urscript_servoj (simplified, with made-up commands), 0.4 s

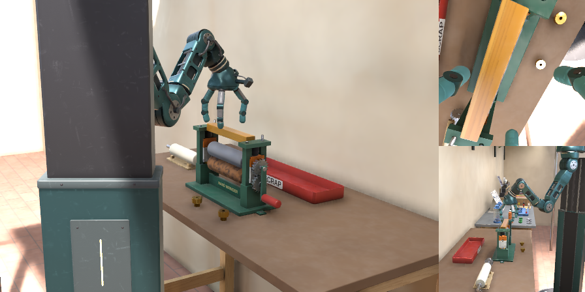R joints 30 26 110 -25 -101 -154, 439 -264 255, -1 0 -100, -36 93 0, 108, tips 0 -63 153, 54 31 152, -54 31 153. Torso joints 782. Base. Camera -1206 -201 574, 97 -3 -24, -3 -100 1
servoj([0.5301, 0.4509, 1.9125, -0.4279, -1.7669, -2.6853])
rq_move(68)
set_thumb([0.000, -0.063, 0.153])
set_index([0.054, 0.031, 0.152])
set_middle([-0.054, 0.031, 0.153])
set_torso([0.782])
set_base([0.000, 0.000, 0.0000])

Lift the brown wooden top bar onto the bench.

servoj([0.5637, 0.4695, 1.7373, -0.3054, -1.5699, -2.7519])
set_thumb([0.000, -0.062, 0.153])
set_index([0.054, 0.031, 0.153])
set_base([0.000, 0.000, 0.0005])
